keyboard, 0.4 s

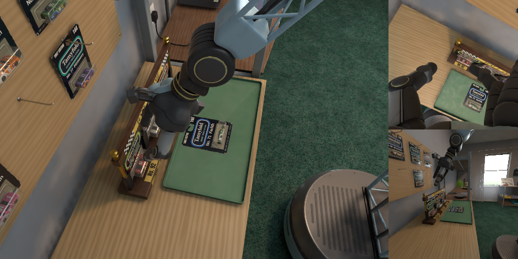R -119 584 388, -51 86 -3, -17 -7 98, 70, tips 0 -47 176, 30 125 157, 0 45 178, -30 124 157. Base. Camera 1700, -2 82 57, 100 2 0

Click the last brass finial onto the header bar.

esc
